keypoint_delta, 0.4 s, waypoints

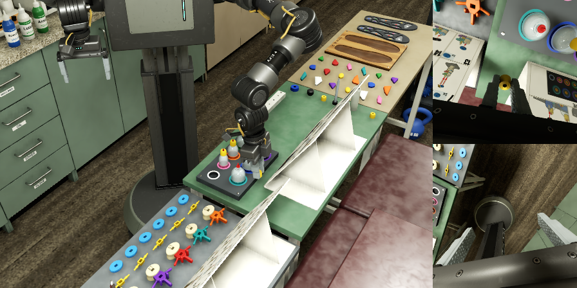R -400 743 1220, 0 100 0, -99 0 -12, 110. L 105 1003 1071, 12 99 -7, 48 0 88, 20. Base. Camera 1125, -2 64 77, 100 2 0

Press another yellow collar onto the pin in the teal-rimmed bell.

R500500500 L450492553491499505517500517 B500500500
